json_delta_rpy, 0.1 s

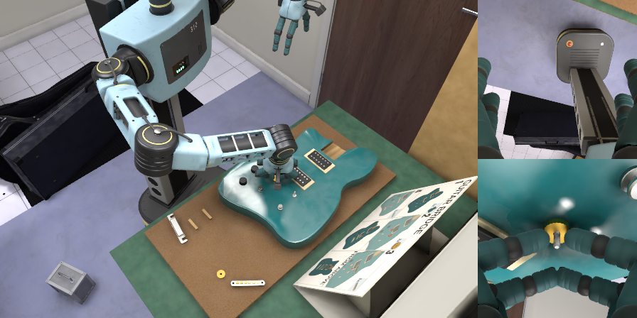R 483 -95 63, -12 22 -97, -88 -48 0, 10, tips 19 -13 108, 19 13 109, -19 5 107, -19 -6 107. L 350 217 300, 0 0 -100, 0 -100 0, 112, tips 19 66 131, 19 -66 131, -19 -66 131, -19 66 131. Base. Camera 765 -709 1016, -34 50 -80, 85 53 -3

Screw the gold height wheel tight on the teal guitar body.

{"right": {"position": {"x": 4.1, "y": -0.4, "z": 0.0}, "rotation": {"roll": 0.0, "pitch": 0.1, "yaw": -12.5}, "grip": 0.00}}
